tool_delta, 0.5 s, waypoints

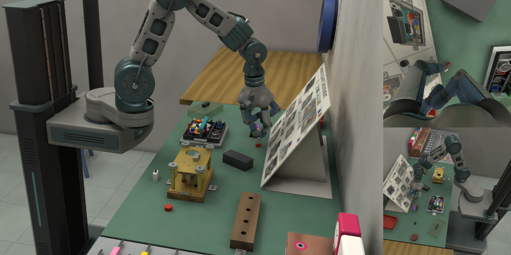R 220 555 1263, 15 99 7, -44 0 90, 28, tips 0 -22 158, -23 0 98, 0 24 158, -21 0 124. Base. Camera 617, 1 40 92, 100 -2 0

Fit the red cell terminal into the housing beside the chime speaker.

R497498504500499499499t500500500i500500500m500500500r500500500 B500500500
